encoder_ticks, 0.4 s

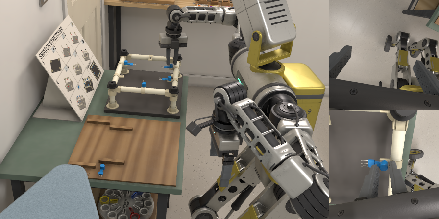R joints 79 110 -74 115 -84 93 90, 255 -501 133, 0 0 -100, -100 -9 0, 20. L joints 89 84 -53 139 119 -112 61, 239 295 223, 0 0 -100, 0 -100 0, 110. Torso joints 349. Base. Camera 508 1121 920, -12 -84 -53, -99 11 5
2942,3304,1204,3357,1090,3106,3076,20,3060,3006,1442,3634,3397,770,2742,110,349,0,0,2048

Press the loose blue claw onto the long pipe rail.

2944,3301,1213,3355,1094,3116,3077,20,3060,3006,1442,3634,3397,770,2743,110,349,0,0,2048
